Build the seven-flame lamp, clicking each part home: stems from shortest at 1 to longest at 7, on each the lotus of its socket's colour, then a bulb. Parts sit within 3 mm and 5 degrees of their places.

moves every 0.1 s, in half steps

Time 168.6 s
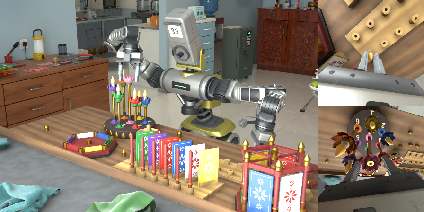C517 R467611721494598479597500475067e443576796 L586659601479598500500500600015e620615669

R500500500
R499484502 L500486500
R501458504 L500460500
R493446512500496500500e514484507 L490444509
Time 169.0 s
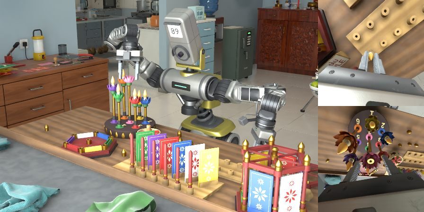C517 R467607721495598480597500475067e444575796 L586655601479598500500500600015e619614669

R481452523500488500500e504492518 L473444527
R454470532500484500500e485510529 L454448545
R425492537500484500500e470526540 L440450561
R405514538500494500500 L430452570
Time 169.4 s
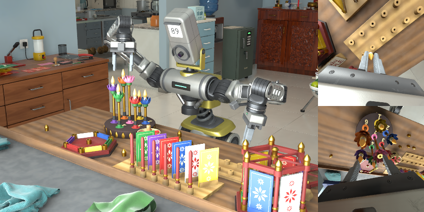C517 R457600727497598479599500485067e442576802 L577643610480598499500501600015e621613671

R399528538500508500500 L427456573502500501500
R400538536500516500500 L427460573
R402542535500520500500 L427460573
R407546534500516500500 L424460575
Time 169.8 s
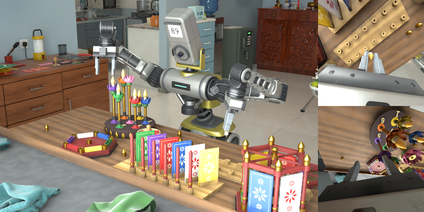C517 R436607735495598479597500475067e435585812 L562634626480598500500500600015e621611671

R417548536e484536539 L424460575e482466498
R435544534502500501500 L425462573
R456530527501496503500 L427462573
R476518515 L426466575
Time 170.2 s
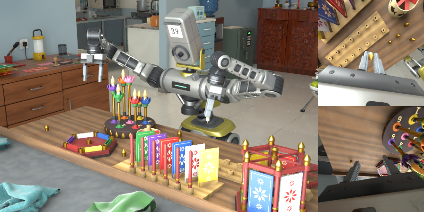C517 R421616742495598480596500474067e432592819 L546625642480598500500500600015e616603670

R491508507500498500500 L426466575
L424464575e457446501
L424464575
R501500498 L424466575
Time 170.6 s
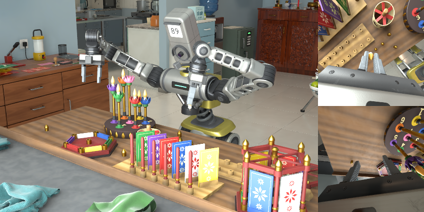C517 R420617743495598480597500475067e432593820 L529618658480598500500500600015e606592670

L424468575
L424468575
L424466575e436446519
L426468575e434448525
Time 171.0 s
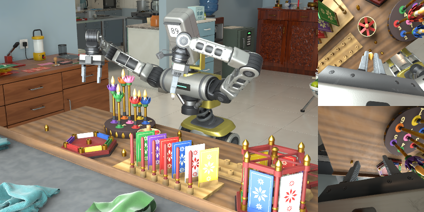C517 R420617743495598480597500475067e432593820 L513611675480598500500500600015e592581672

L426468575e428454527
L424470575e425458532
L422470574
L423470576
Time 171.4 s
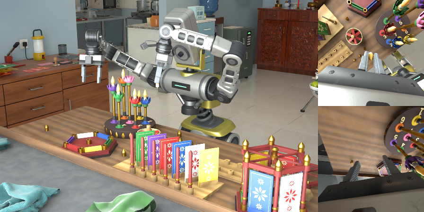C517 R420617743495598480597500474067e432593820 L497604691480598500500500600015e576571679

L423472576
L423474576
L423474576e421478561
L427478573
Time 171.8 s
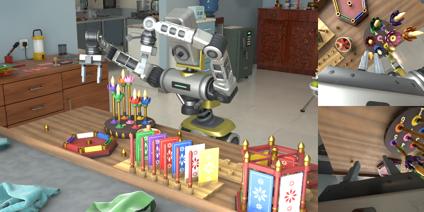C517 R420617743495598480597500474067e432593820 L480598708480598500500500600015e558566691

L430482570
L441492557
L458500540
L477504523
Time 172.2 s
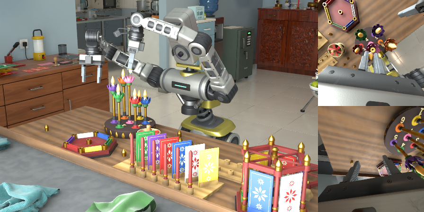C517 R420617743495598480597500475067e432593820 L467596720480598500500500600015e544566702

hold
hold
L501500498
hold
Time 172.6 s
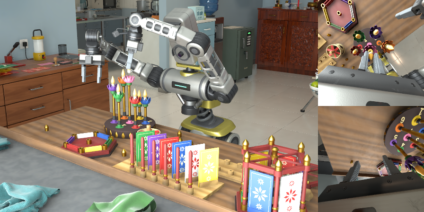C517 R420617743495598480597500475067e432593820 L466596722479598500500500600015e543566703

hold
L498512499
L497522501
L498526499
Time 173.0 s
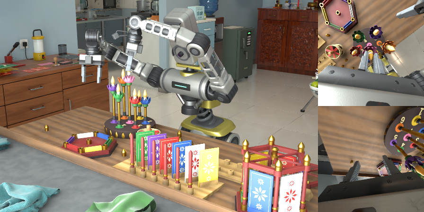C517 R420617743495598480597500475067e432593820 L466599722479598500500500600015e543567702

L498524499
L500524500
L500526500
L500528500
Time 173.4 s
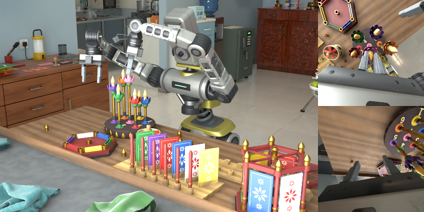C517 R420617743495598480597500475067e432593820 L466602722478598500500500600015e544567700

L500534500
R498502499 L500536500
hold
hold
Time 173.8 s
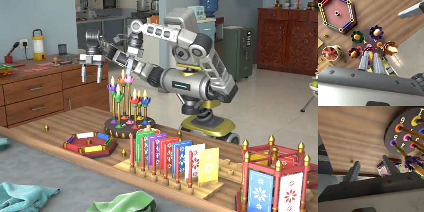C517 R420617743495598480597500475067e432593820 L466603722476597500500500600015e545567699

L500518500
L500504500
L500502500
L500500500501500498510
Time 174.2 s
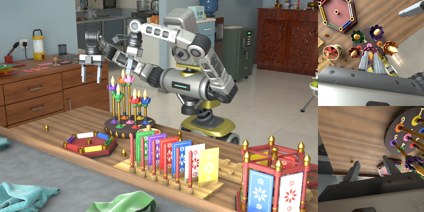C517 R420617743495598480597500475067e432593820 L466603722479598500500500600016e544567700

hold
hold
hold
L502494501
L504464499
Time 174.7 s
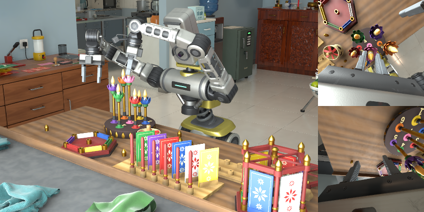C517 R420617743495598480597500475067e432593820 L466602722479598500500500600025e544567700

L511432500e500484530
L527428497
L544442490
L569460480
